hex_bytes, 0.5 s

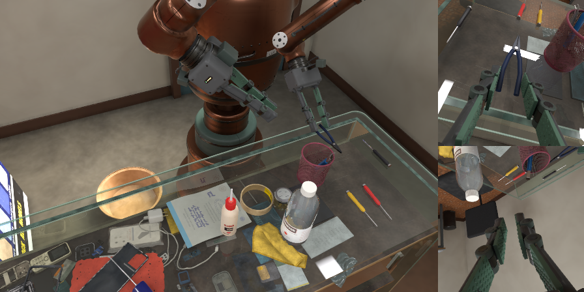R 113 487 581, 77 63 -7, 10 0 100, 17. L 333 752 832, 34 61 -71, -89 -2 -45, 35. Camera 814, 2 72 69, 100 -3 0

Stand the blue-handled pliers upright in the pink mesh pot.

800800800800800800E0FB2A94F6C18C25B5447FFF
